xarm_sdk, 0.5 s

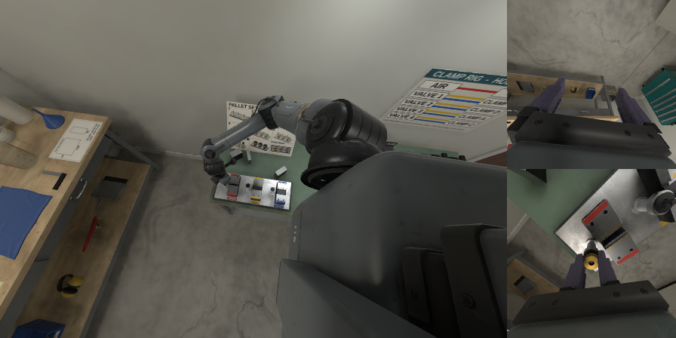R 377 -292 125, 0 0 -100, -88 48 0, 26. L 337 423 304, 36 22 -91, -14 97 18, 94. Base. Head -80 69. Camera 170 -55 998, 6 -36 -93, -98 -17 0
right.set_servo_cartesian([376.6, -292.5, 124.9, 179.9, 0.0, -118.8])
right.set_gripper_position(234)
left.set_servo_cartesian([336.9, 422.7, 304.4, 168.8, 22.3, -176.3])
left.set_gripper_position(850)
base.move(0.0, 0.0, 0.0)
head.move(-80.0, 68.8)

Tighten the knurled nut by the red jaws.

right.set_servo_cartesian([376.6, -292.5, 125.0, 179.9, 0.0, -183.9])
right.set_gripper_position(0)
left.set_servo_cartesian([336.8, 422.6, 304.4, 168.8, 22.3, -176.3])
base.move(0.1, -0.1, 0.0)
